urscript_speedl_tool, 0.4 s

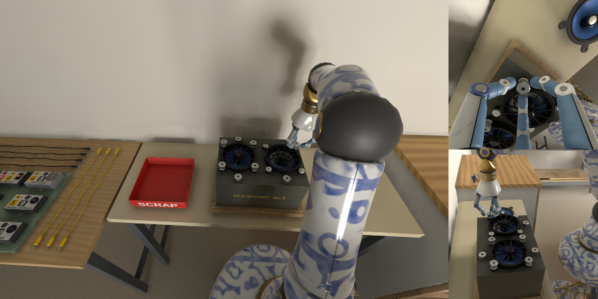R 267 495 503, -1 100 1, 8 1 -100, 29, tips 0 -23 147, 19 11 146, -20 11 146. Base. Camera 710, 0 73 69, 100 0 0

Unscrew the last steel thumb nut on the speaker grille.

speedl(in_tool([0.001, -0.001, 0.002, 0.00, 0.00, 0.04]), a=5)
rq_move(217)
set_thumb([0.000, 0.013, 0.001])
set_index([-0.008, -0.005, -0.001])
set_middle([0.010, -0.005, 0.000])
set_base([0.000, 0.000, 0.000])
